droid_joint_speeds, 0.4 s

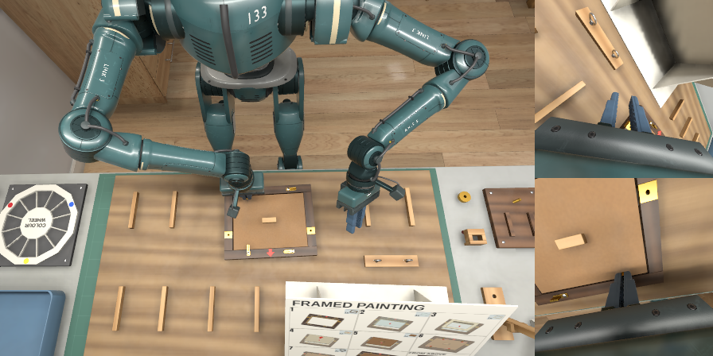R joints 92 9 -119 101 -94 62 89, 368 4 46, 0 0 -100, 6 -100 0, 3. L joints 43 69 -64 124 35 -62 -74, 468 288 104, 61 -1 -79, 55 -72 43, 20. Torso joints 422. Base. Camera 642 111 923, -35 -5 -94, -1 100 -5

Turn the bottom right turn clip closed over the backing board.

[0.01, 0.01, 0.01, 0.02, 0.01, 0.01, 0.01, 0.82, 0.01, 0.00, 0.01, 0.02, 0.07, -0.03, 0.02, 0.82, 0.001, 0.000, 0.000, 0.000]
